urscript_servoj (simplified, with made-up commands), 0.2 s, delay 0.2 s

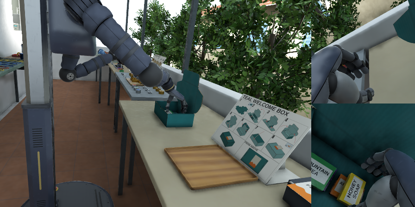R joints 47 18 -76 82 15 -70 74, 578 -39 871, 0 1 -100, 100 -8 0, 75, tips 15 1 124, 21 92 125, 4 92 125, -12 92 122, -28 93 108. L joints -14 3 20 131 -152 58 171, 457 292 1002, 43 -13 -89, -90 -8 -42, 28, tips 15 -26 124, 21 -69 125, 4 -69 125, -12 -70 122, -27 -72 109. Torso joints 826. Base. Camera 35 -1048 1234, 37 89 -28, 93 -35 11
right: servoj([0.8274, 0.3098, -1.3182, 1.4230, 0.2565, -1.2231, 1.2935])
right: rq_move(55)
right: set_thumb([0.015, 0.001, 0.124])
right: set_index([0.021, 0.092, 0.125])
right: set_middle([0.004, 0.092, 0.125])
right: set_ring([-0.012, 0.092, 0.122])
right: set_little([-0.028, 0.093, 0.108])
left: servoj([-0.2528, 0.0475, 0.3498, 2.2868, -2.6574, 1.0142, 2.9818])
left: rq_move(181)
left: set_thumb([0.015, -0.026, 0.124])
left: set_index([0.021, -0.069, 0.125])
left: set_middle([0.004, -0.069, 0.125])
left: set_ring([-0.012, -0.070, 0.122])
left: set_little([-0.027, -0.072, 0.109])
set_torso([0.826])
set_base([0.000, 0.000, 0.0000])

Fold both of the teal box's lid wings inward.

right: servoj([0.8130, 0.6525, -1.1560, 1.7669, 0.4756, -1.1142, 1.2637])
right: rq_move(54)
right: set_little([-0.028, 0.094, 0.108])
left: servoj([-0.2544, 0.0469, 0.3494, 2.2854, -2.6573, 1.0111, 2.9804])
left: rq_move(176)
left: set_thumb([0.015, -0.024, 0.124])
left: set_index([0.022, -0.069, 0.125])
set_torso([0.827])
set_base([0.000, 0.000, 0.0001])
